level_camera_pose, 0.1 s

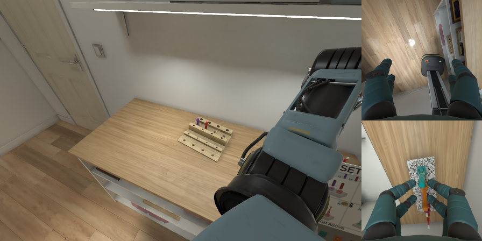R 565 485 400, 0 100 0, 50 0 87, 21, tips 19 -18 131, 19 19 131, -19 18 131, -19 -19 131. L -477 293 81, 0 100 0, 70 0 72, 112, tips 19 66 131, 19 -66 131, -19 -66 131, -19 66 131. Base. Head -46 41. Camera 633, 0 66 75, 100 0 0
R641621350500600500550500587021t500500500i500500500m500500500r500500500 L381573270500600500570500572112t500500500i500500500m500500500r500500500 B500500500 E500500

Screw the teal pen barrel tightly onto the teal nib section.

R642620353500600500493500600021
